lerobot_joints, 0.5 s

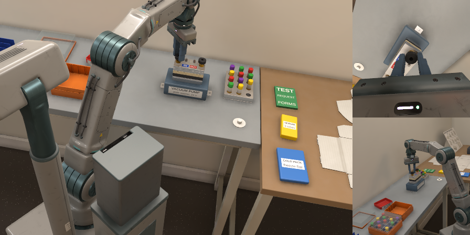R joints 80 20 0 72 0 88 -154, 151 -507 152, -1 0 -100, 96 -28 -1, 26. Torso joints 307. Base. Camera -530 354 931, 43 -56 -70, -73 -67 9
{"j1.pos": 79.7, "j2.pos": 20.1, "j3.pos": 0.0, "j4.pos": 72.1, "j5.pos": -0.2, "j6.pos": 88.1, "j7.pos": -153.7, "grip.pos": 24, "t1.pos": 306.6, "forward.pos": 0.0, "left.pos": 0.0, "turn_left.pos": 0.0}

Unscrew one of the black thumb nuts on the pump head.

{"j1.pos": 74.5, "j2.pos": 20.1, "j3.pos": -7.5, "j4.pos": 72.3, "j5.pos": 2.1, "j6.pos": 88.1, "j7.pos": -111.3, "grip.pos": 37, "t1.pos": 306.6, "forward.pos": -0.1, "left.pos": 0.0, "turn_left.pos": 0.0}
